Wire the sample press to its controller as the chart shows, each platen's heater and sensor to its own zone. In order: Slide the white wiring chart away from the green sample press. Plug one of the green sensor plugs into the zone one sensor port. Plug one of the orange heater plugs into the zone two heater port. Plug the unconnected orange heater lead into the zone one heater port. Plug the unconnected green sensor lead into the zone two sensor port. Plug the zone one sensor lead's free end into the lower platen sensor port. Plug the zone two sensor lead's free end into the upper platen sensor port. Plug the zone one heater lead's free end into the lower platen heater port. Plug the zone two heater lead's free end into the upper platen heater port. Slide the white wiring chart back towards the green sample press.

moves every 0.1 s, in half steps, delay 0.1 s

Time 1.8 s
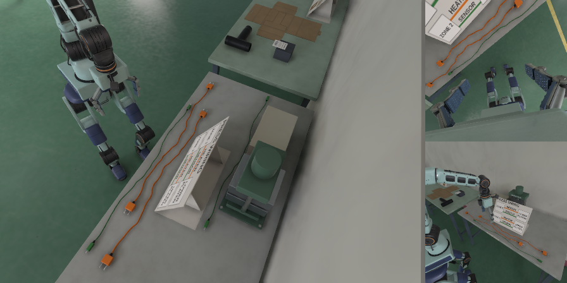C557 R423685406500600499426500433138e370596474

hold
B503502500
B511506499
B523513497
B534519496
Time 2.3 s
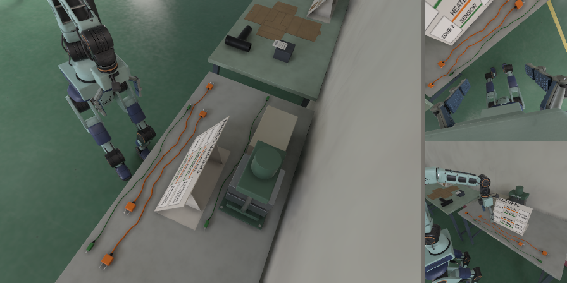C557 R427685404500600499426500433138e375596472

B543524495
B549528494
B554531493
B555531494
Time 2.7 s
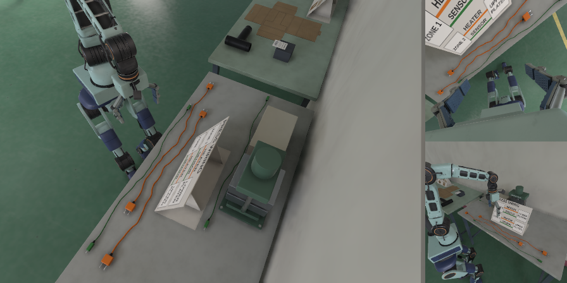C557 R448685396500600499424500435138e397596465

B555530494
B551528494
B544525494
B535520496
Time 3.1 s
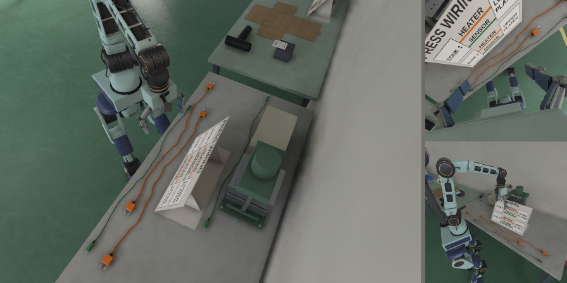C557 R471685385500600500423500436138e420596455

B526514497
B515508498
hold
hold
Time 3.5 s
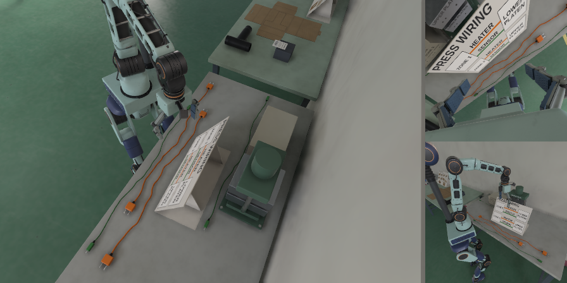C557 R478685382500600500423500436138e428596452

hold
hold
hold
hold
